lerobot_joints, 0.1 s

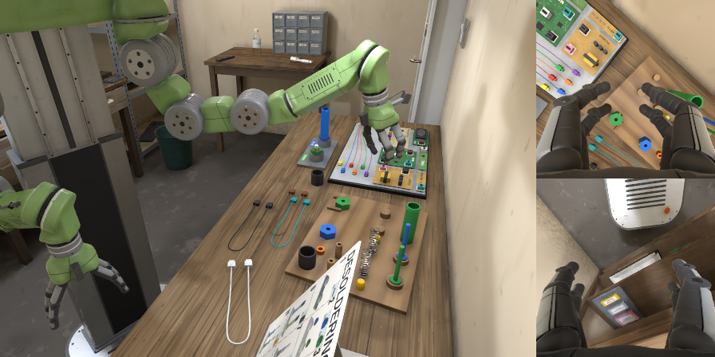R joints -15 -55 57 111 121 147 50, 272 -146 794, 0 0 -100, 9 100 0, 126, tips 18 -74 147, 18 74 147, -18 74 147, -18 -74 147. L joints 38 28 56 37 126 131 -115, 540 588 982, 17 26 -95, 89 -46 3, 43, tips 18 29 146, 18 -29 147, -18 -29 146, -18 29 147. Torso joints 639. Base. Camera 959 -232 1427, -63 58 -51, 69 72 -3
{"right_j1.pos": -14.7, "right_j2.pos": -55.4, "right_j3.pos": 56.7, "right_j4.pos": 111.3, "right_j5.pos": 120.5, "right_j6.pos": 147.4, "right_j7.pos": 50.1, "right_grip.pos": 100, "right_thumb_x.pos": 18.4, "right_thumb_y.pos": -73.8, "right_thumb_z.pos": 146.7, "right_index_x.pos": 18.4, "right_index_y.pos": 73.7, "right_index_z.pos": 146.7, "right_middle_x.pos": -18.4, "right_middle_y.pos": 73.7, "right_middle_z.pos": 146.7, "right_ring_x.pos": -18.4, "right_ring_y.pos": -73.6, "right_ring_z.pos": 146.7, "left_j1.pos": 37.9, "left_j2.pos": 27.7, "left_j3.pos": 56.5, "left_j4.pos": 37.1, "left_j5.pos": 126.2, "left_j6.pos": 131.3, "left_j7.pos": -114.9, "left_grip.pos": 34, "left_thumb_x.pos": 18.3, "left_thumb_y.pos": 29.5, "left_thumb_z.pos": 146.4, "left_index_x.pos": 18.4, "left_index_y.pos": -29.1, "left_index_z.pos": 146.5, "left_middle_x.pos": -18.4, "left_middle_y.pos": -29.0, "left_middle_z.pos": 146.5, "left_ring_x.pos": -18.4, "left_ring_y.pos": 29.5, "left_ring_z.pos": 146.7, "t1.pos": 638.9, "forward.pos": 0.0, "left.pos": 0.0, "turn_left.pos": 0.0}

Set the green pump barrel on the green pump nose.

{"right_j1.pos": -14.7, "right_j2.pos": -55.4, "right_j3.pos": 56.7, "right_j4.pos": 111.3, "right_j5.pos": 120.6, "right_j6.pos": 147.4, "right_j7.pos": 50.1, "right_grip.pos": 100, "right_thumb_x.pos": 18.4, "right_thumb_y.pos": -73.8, "right_thumb_z.pos": 146.7, "right_index_x.pos": 18.4, "right_index_y.pos": 73.6, "right_index_z.pos": 146.7, "right_middle_x.pos": -18.4, "right_middle_y.pos": 73.6, "right_middle_z.pos": 146.7, "right_ring_x.pos": -18.4, "right_ring_y.pos": -73.6, "right_ring_z.pos": 146.7, "left_j1.pos": 32.9, "left_j2.pos": 31.4, "left_j3.pos": 51.2, "left_j4.pos": 37.2, "left_j5.pos": 129.5, "left_j6.pos": 125.2, "left_j7.pos": -113.4, "left_grip.pos": 34, "left_thumb_x.pos": 18.3, "left_thumb_y.pos": 29.1, "left_thumb_z.pos": 145.7, "left_index_x.pos": 18.4, "left_index_y.pos": -29.3, "left_index_z.pos": 146.3, "left_middle_x.pos": -18.4, "left_middle_y.pos": -29.2, "left_middle_z.pos": 146.2, "left_ring_x.pos": -18.4, "left_ring_y.pos": 29.1, "left_ring_z.pos": 146.0, "t1.pos": 638.9, "forward.pos": -0.1, "left.pos": 0.1, "turn_left.pos": 0.0}
